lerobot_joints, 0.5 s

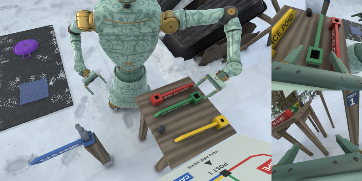R joints -37 32 4 122 -73 35 -95, 310 -215 696, 66 68 -31, 62 -73 -28, 110. L joints 19 103 -38 97 -31 61 -124, 436 437 840, 32 -70 -63, -91 -42 0, 82. Torso joints 202. Base. Camera 923 36 1565, -56 1 -83, 0 100 1
{"right_j1.pos": -37.4, "right_j2.pos": 32.1, "right_j3.pos": 4.1, "right_j4.pos": 121.7, "right_j5.pos": -72.8, "right_j6.pos": 34.9, "right_j7.pos": -94.7, "right_grip.pos": 100, "left_j1.pos": 18.8, "left_j2.pos": 103.1, "left_j3.pos": -38.5, "left_j4.pos": 97.3, "left_j5.pos": -31.3, "left_j6.pos": 60.7, "left_j7.pos": -123.7, "left_grip.pos": 74, "t1.pos": 201.8, "forward.pos": 0.0, "left.pos": 0.0, "turn_left.pos": 0.0}

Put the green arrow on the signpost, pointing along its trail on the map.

{"right_j1.pos": -37.4, "right_j2.pos": 32.1, "right_j3.pos": 4.0, "right_j4.pos": 121.6, "right_j5.pos": -72.8, "right_j6.pos": 34.9, "right_j7.pos": -94.6, "right_grip.pos": 100, "left_j1.pos": 19.4, "left_j2.pos": 103.4, "left_j3.pos": -40.9, "left_j4.pos": 94.6, "left_j5.pos": -30.9, "left_j6.pos": 64.3, "left_j7.pos": -127.9, "left_grip.pos": 74, "t1.pos": 201.9, "forward.pos": -0.1, "left.pos": 0.1, "turn_left.pos": 0.0}
